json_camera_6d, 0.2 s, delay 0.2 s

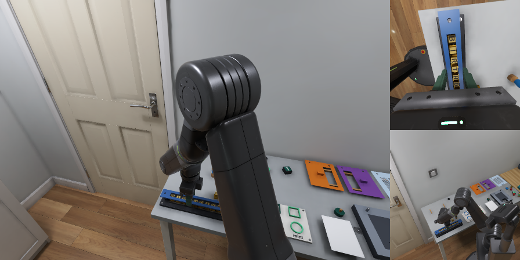R -17 267 758, 0 82 57, 26 -55 80, 37. Base. Camera 1506, 0 -82 -57
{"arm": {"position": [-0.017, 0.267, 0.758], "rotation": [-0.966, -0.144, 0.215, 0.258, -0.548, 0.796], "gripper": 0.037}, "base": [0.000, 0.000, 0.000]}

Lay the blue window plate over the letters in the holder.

{"arm": {"position": [-0.017, 0.270, 0.761], "rotation": [-0.966, -0.143, 0.215, 0.258, -0.548, 0.796], "gripper": 0.000}, "base": [0.000, 0.000, 0.000]}
